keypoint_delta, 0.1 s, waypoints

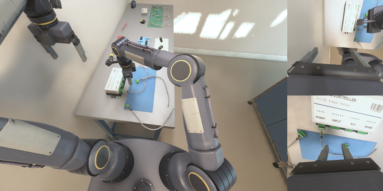R -81 542 464, 8 100 0, -14 1 99, 42. L -289 299 374, 0 100 0, 99 0 -13, 110. Camera 1471, 0 84 54, 100 0 0

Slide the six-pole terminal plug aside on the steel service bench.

R540506539497502502473501496 L500500499500500501500499501
